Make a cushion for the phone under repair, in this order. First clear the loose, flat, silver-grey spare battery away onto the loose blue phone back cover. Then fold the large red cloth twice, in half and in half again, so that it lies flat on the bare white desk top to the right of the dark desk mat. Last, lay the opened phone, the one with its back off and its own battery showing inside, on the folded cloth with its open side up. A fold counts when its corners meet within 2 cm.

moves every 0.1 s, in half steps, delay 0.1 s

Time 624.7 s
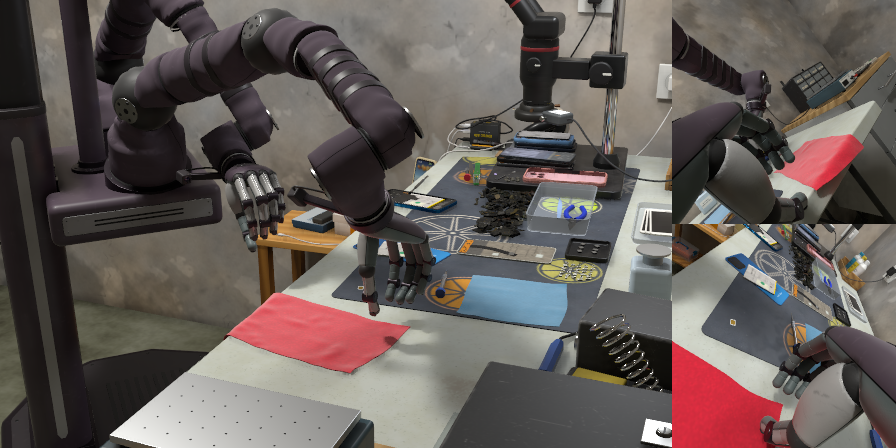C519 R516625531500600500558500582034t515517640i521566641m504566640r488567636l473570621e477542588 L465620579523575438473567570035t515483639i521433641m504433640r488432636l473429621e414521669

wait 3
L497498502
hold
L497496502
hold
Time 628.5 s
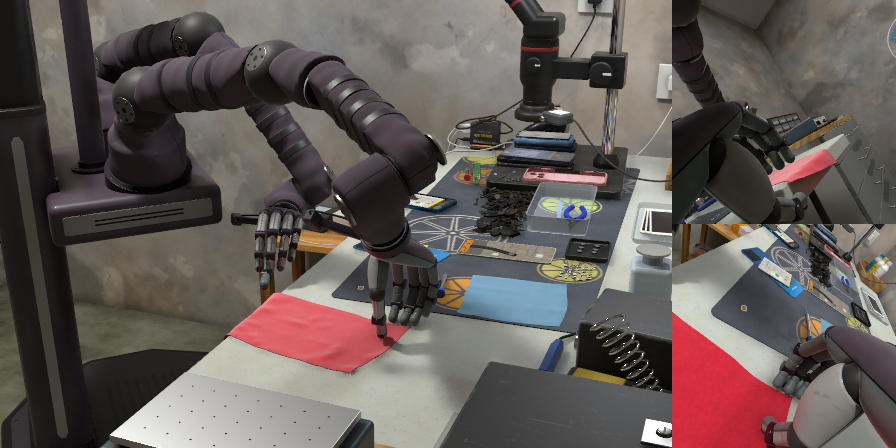C519 R518634529495600500549502587033t514518639i521565640m504566640r488567636l473570621e478554583 L469634576491556418494582557035t515483639i521433641m504433640r488432636l473429621e436551668

R494506495500500503500t500504500i500495500m500495500r500495500l500494500
R491506492t500505500i500494500m500495500r500495500l500494500
R490506493i500494500m500495500r500495500l500494500
R490504493t500504500i500495500m500496500r500495500l500494500
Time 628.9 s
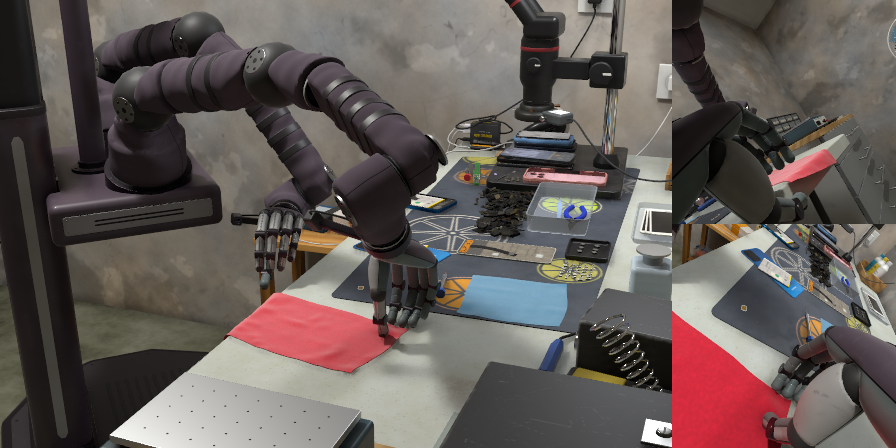C519 R518634529494600501549502587020t515524639i521559641m504559640r488559636l473561621e478555582 L469634576491556418494582557035t515483639i521433641m504433640r488432636l473429621e436551668

R491506494t500504500i500495500m500496500r500495500l500494500
R492504493t501504500i500495500m500496500r500495500l500494500
R492504493t501503500i500495500m500496500r500495500l500494500
R492506493t500503500i500495500m500496500r500495500l500494500
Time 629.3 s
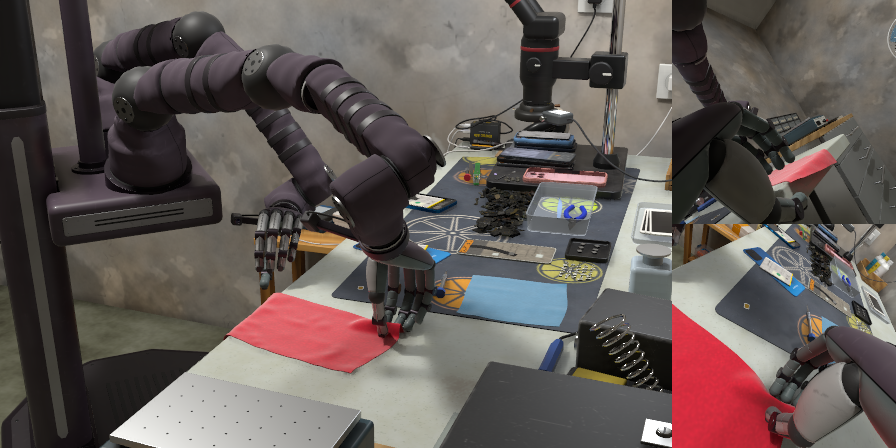C519 R517634527494600500549503587008t515530639i521553640m504554640r488553636l473553621e477556582 L469634576491556418494582557035t515483639i521433641m504433640r488432636l473429621e436551668

R492506496t500503500i500496500m500496500r500495500l500494500
R491504494t500502501i500496501m500496501r500495500l500494500
Rt500502501i500496501m500496501r500495500
R493506498t500504500i500495500m500495500r500495500
